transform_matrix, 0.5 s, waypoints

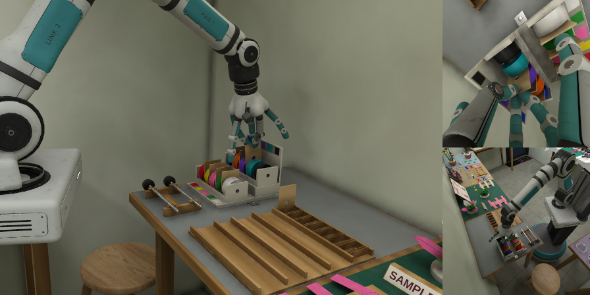R 605 280 137, 21 15 -97, -36 93 7, 2, tips 0 -7 146, 89 -29 145, 6 8 147, -6 8 147, -90 -29 145. Base. Camera 300 -808 448, 19 94 -28, 98 -18 4
matrix: -0.909 -0.357 0.213 0.605 -0.331 0.932 0.151 0.280 -0.252 0.067 -0.965 0.137; gripper: 0.002; thumb: 0.000 -0.007 0.146; index: 0.089 -0.029 0.145; middle: 0.006 0.008 0.147; ring: -0.006 0.008 0.147; little: -0.090 -0.029 0.145
base: 0.000 0.000 0.000

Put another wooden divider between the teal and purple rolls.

matrix: -0.915 -0.356 0.191 0.603 -0.333 0.932 0.142 0.280 -0.228 0.066 -0.971 0.121; gripper: 0.000; thumb: 0.000 0.001 0.142; middle: 0.000 0.001 0.142; ring: 0.000 0.001 0.142; little: -0.089 -0.029 0.145
base: 0.000 0.000 -0.001
